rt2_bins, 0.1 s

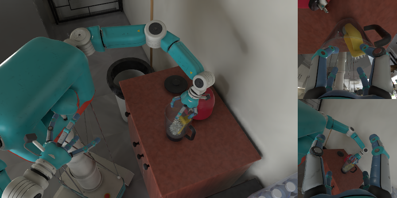R 292 -102 506, -1 100 -7, 97 0 -25, 126, tips 0 -73 123, 72 0 123, 0 72 123, -72 0 123. L 515 295 213, -27 -20 -94, 96 -12 -25, 79, tips 0 47 123, 36 0 124, 0 -45 123, -46 0 124. Camera 637 -320 1113, -26 54 -80, 90 43 0

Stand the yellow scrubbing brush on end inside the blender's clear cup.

0 128 128 128 128 128 128 0 128 128 128 128 128 128 128 128 128 128 128 128 127 128 140 128 127 128 23 128 135 128 135 128 128 128 121 128 121 128 128
